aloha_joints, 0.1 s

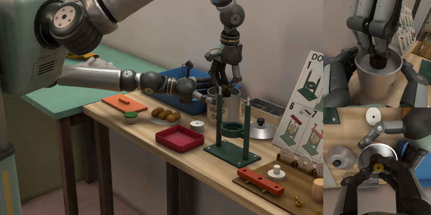R joints -44 138 18 94 -46 32 57, 556 -412 978, 2 8 -100, 23 97 9, 20, tips 0 -16 144, 23 9 144, 0 21 148, -23 9 144. L joints 39 -12 -67 64 -6 -7 120, 553 -396 943, 41 -90 -13, -91 -41 -1, 102, tips 0 63 145, 23 -52 147, 0 -56 147, -23 -56 147. Torso joints 733. Base. Camera -899 -1193 1584, 75 54 -38, 57 -82 -2
[0.679, -0.210, -1.164, 1.120, -0.100, -0.114, 2.100, 0.81, 0.000, 0.063, 0.145, 0.023, -0.052, 0.147, 0.000, -0.056, 0.147, -0.023, -0.056, 0.147, -0.770, 2.412, 0.314, 1.638, -0.799, 0.564, 0.997, 0.15, 0.000, -0.016, 0.144, 0.023, 0.009, 0.144, 0.000, 0.021, 0.148, -0.023, 0.009, 0.144, 0.733, 0.000, 0.000, 0.000]

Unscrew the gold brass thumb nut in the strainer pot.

[0.680, -0.211, -1.163, 1.115, -0.100, -0.112, 2.101, 0.69, 0.000, 0.056, 0.146, 0.023, -0.052, 0.147, 0.000, -0.053, 0.146, -0.023, -0.053, 0.146, -0.805, 2.446, 0.326, 1.588, -0.828, 0.617, 0.490, 0.04, 0.000, -0.006, 0.140, 0.023, 0.009, 0.144, 0.000, 0.004, 0.142, -0.023, 0.009, 0.144, 0.733, 0.000, 0.000, 0.000]
